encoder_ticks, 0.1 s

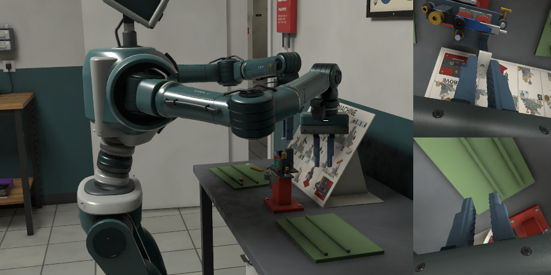R joints 83 56 -76 100 -93 100 -28, 469 -287 1039, 0 -1 -100, -95 32 0, 18. L joints 88 7 -80 80 -94 99 74, 467 -30 1052, 1 0 -100, -2 100 0, 13. Torso joints 445. Base. Camera -25 -1442 1379, 17 96 -22, 98 -18 -3
2991,2680,1187,3182,989,3181,1727,18,3052,2127,1135,2963,980,3176,2889,13,445,0,0,2048

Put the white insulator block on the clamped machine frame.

2991,2680,1187,3182,989,3181,1727,18,3046,2128,1131,2965,975,3170,2889,11,444,0,0,2048
